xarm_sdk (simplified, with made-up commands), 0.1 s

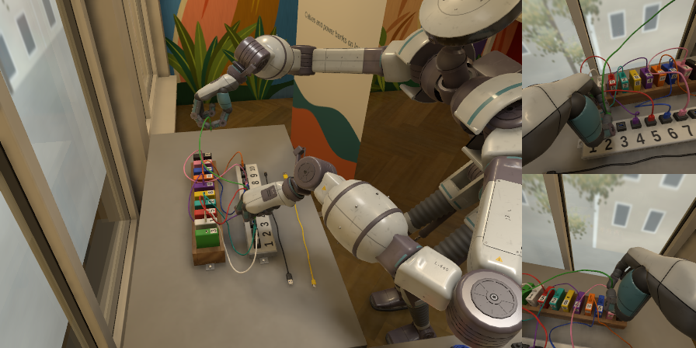R 807 -115 241, 12 36 -92, 98 -16 6, 0, tips 22 46 133, 28 66 137, 9 55 79. L 705 125 90, 11 -35 -93, -99 -16 -6, 0, tips 24 -46 133, 28 -68 136, 9 -55 79. Base. Camera 811 942 880, -12 -78 -61, -99 15 0
right.set_servo_cartesian([806.6, -115.3, 241.2, 176.0, -22.1, 82.2])
right.set_gripper_position(0)
right.move_thumb(22.4, 46.3, 133.4)
right.move_index(27.7, 66.2, 136.5)
right.move_middle(8.5, 55.3, 79.3)
left.set_servo_cartesian([705.4, 124.7, 89.6, -176.3, -21.5, -82.1])
left.set_gripper_position(0)
left.move_thumb(24.3, -45.9, 133.0)
left.move_index(28.0, -67.8, 135.8)
left.move_middle(8.9, -55.0, 79.5)
base.move(0.0, 0.0, 0.0)

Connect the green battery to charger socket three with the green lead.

right.move_thumb(27.9, 69.8, 118.8)
right.move_index(32.9, 42.5, 119.2)
right.move_middle(8.5, 55.4, 79.3)
left.set_servo_cartesian([705.0, 121.8, 88.6, -176.3, -21.5, -81.6])
left.set_gripper_position(3)
left.move_thumb(27.4, -68.9, 119.2)
left.move_index(32.5, -47.2, 120.9)
left.move_middle(8.9, -54.6, 79.6)
base.move(0.0, -0.1, 0.0)
